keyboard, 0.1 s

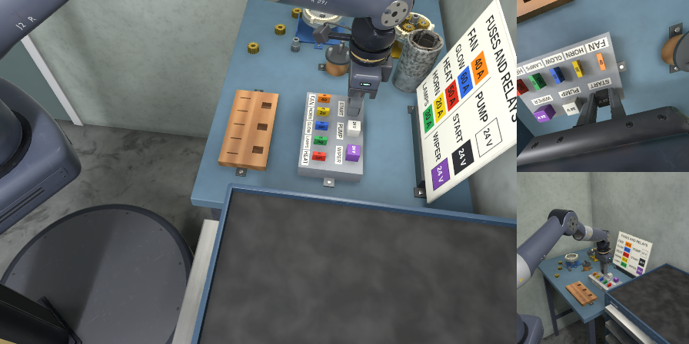R 179 559 522, 0 100 0, 15 0 99, 23. Base. Camera 605, -1 84 55, 100 1 0

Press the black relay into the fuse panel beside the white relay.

> z15
